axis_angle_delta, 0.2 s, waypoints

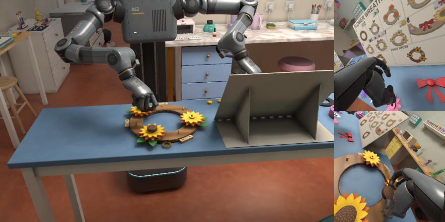R 613 -84 83, 1 -1 -100, 76 65 0, 19, tips 17 22 108, 26 69 109, 6 45 63, -13 42 57. L 524 378 87, 0 0 -100, -82 -58 0, 12, tips 17 -26 107, 26 -66 109, 6 -43 75, -13 -41 67. Base. Camera 1541 -133 603, -86 13 -49, 16 99 -2

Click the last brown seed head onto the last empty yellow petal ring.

right position: 0.5 5.2 0.6; rotation: 0.54 -0.82 0.16 0.2; gripper: 0.4; thumb: 0.2 0.7 -0.2; index: -0.1 -0.8 -0.3; middle: 0.0 0.0 0.1; ring: 0.0 -0.1 0.0
left position: 0.0 0.0 0.0; gripper: 1.2; thumb: 0.0 0.0 -0.1; index: 0.0 0.0 0.0; middle: 0.0 0.0 -0.1; ring: 0.0 0.0 0.0
base: 0.0 0.0 0.0
